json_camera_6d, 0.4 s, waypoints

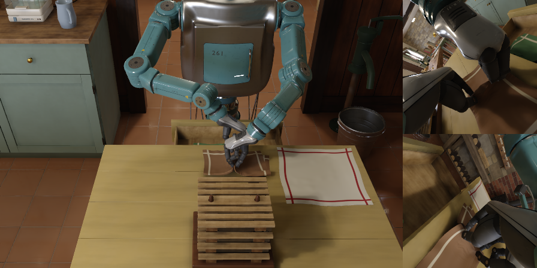R 116 54 1443, -1 94 33, 100 1 0, 0, tips 16 38 123, 17 53 124, 6 45 63. L 113 101 1386, 0 86 51, 100 0 0, 0, tips 15 -40 122, 16 -54 124, 6 -45 63. Base. Camera 1779, 0 -78 -62
{"right": {"position": [0.116, 0.054, 1.443], "rotation": [0.005, -0.334, 0.943, 1.000, 0.008, -0.003], "gripper": 0.000, "thumb": [0.016, 0.038, 0.123], "index": [0.017, 0.053, 0.124], "middle": [0.006, 0.045, 0.063]}, "left": {"position": [0.113, 0.101, 1.386], "rotation": [-0.002, -0.505, 0.863, 1.000, -0.001, 0.001], "gripper": 0.000, "thumb": [0.015, -0.040, 0.122], "index": [0.016, -0.054, 0.124], "middle": [0.006, -0.045, 0.063]}, "base": [0.000, 0.000, 0.000]}

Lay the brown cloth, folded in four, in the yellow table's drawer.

{"right": {"position": [0.116, 0.033, 1.427], "rotation": [0.005, -0.335, 0.942, 1.000, 0.008, -0.003], "gripper": 0.000, "thumb": [0.017, 0.052, 0.118], "index": [0.019, 0.039, 0.118], "middle": [0.006, 0.045, 0.063]}, "left": {"position": [0.114, 0.080, 1.369], "rotation": [-0.002, -0.506, 0.862, 1.000, -0.001, 0.002], "gripper": 0.000, "thumb": [0.017, -0.053, 0.117], "index": [0.018, -0.042, 0.119], "middle": [0.006, -0.045, 0.063]}, "base": [0.000, 0.000, 0.000]}
